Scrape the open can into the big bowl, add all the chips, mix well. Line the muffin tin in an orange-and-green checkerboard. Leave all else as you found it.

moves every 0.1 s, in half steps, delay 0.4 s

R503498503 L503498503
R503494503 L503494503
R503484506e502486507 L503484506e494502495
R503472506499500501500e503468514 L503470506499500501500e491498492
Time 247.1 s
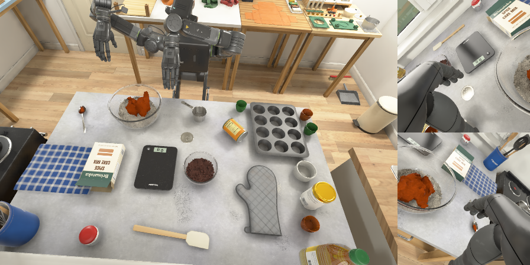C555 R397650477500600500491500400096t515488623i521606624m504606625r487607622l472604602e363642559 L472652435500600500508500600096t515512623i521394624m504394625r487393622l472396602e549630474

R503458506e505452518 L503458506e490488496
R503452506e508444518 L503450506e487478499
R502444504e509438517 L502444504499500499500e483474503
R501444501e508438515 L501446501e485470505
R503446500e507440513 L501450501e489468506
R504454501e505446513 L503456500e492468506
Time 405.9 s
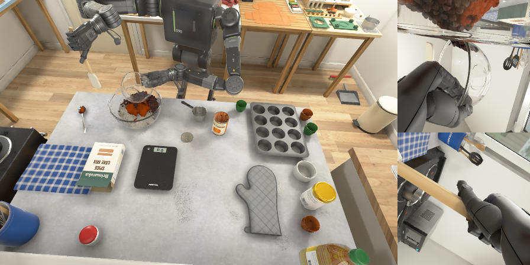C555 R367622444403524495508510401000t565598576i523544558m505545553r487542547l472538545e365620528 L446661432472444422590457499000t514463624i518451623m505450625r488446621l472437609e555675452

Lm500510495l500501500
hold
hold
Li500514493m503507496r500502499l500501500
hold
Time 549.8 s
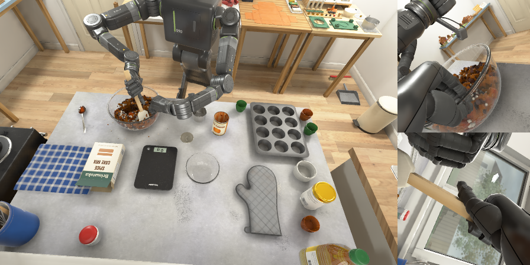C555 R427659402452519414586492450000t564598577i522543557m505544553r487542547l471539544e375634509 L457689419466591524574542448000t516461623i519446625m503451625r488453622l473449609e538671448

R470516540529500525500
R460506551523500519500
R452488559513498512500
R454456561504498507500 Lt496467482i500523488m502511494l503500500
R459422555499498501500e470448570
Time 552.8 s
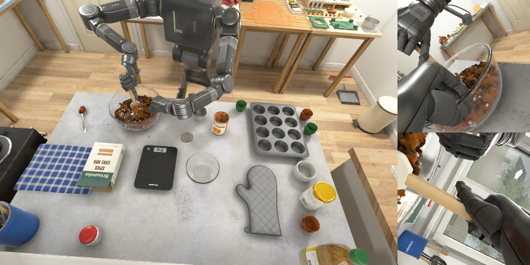C555 R417655414437525426576502436000t565597577i522543557m505544553r487542547l471539544e372623512 L457689418466591524574542448000t517461624i521447625m504451625r488453622l473447609e538672448

R499496504 Lm500511494
hold
Lm499512492
Lt495465481i498521489m497515490
Lm498514491
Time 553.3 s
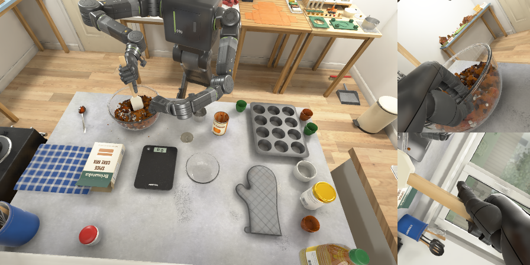C555 R420643411428526435568505427000t564597577i522543557m505544553r487542547l471539544e376617506 L457689419466591524574542448000t517461624i521447625m505451625r488453622l473447609e538671448

Lm500511494
hold
hold
Lm499513492
R498494496500502500500
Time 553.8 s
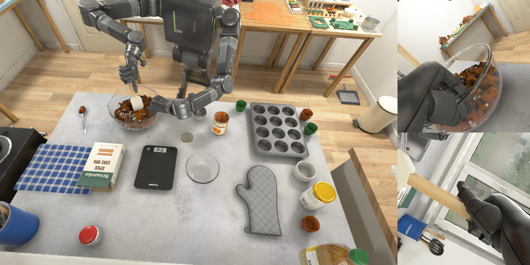C555 R420642411428526435568504427000t564597577i522543557m505544553r487542547l471539544e376617506 L457689419466591524574542448000t517461624i521447625m504451625r488453622l473447609e538671448

R489480456503516503500
R483470418503530506500 Lm500510494
R490496414497526503500
R503542442489512500500 Li499522488m502508495
R501582482487502499500 Lm503506496
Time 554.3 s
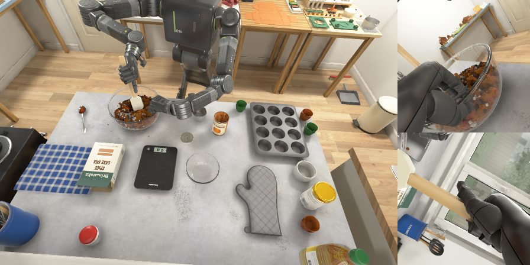C555 R420642410428526436567505426000t564597577i522543557m505544553r487542547l471539544e378616504 L457689419466591524574542448000t517461624i521447625m504451625r488453622l473447609e538671448

R498596511e497562500
R495588523500498500500e496546504 Lm501510494
R496574521509498503500e496526504
R498556520516500504500
R496546524521500504500 Lm503507496
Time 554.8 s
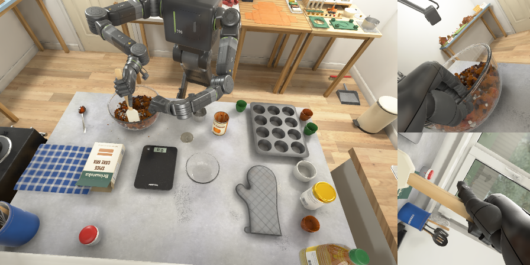C555 R418650396419522446556502417000t564597577i522543557m505544553r487542547l471539544e386624494 L457689419466591524574542448000t516461624i520446625m504450625r488453622l473447609e538671448

R494532530527500503500
R491528541530500506500 Lm502508495
R489524558529500508500 Lm501512494
R488518574524498506500
R487504581 Lm502509495
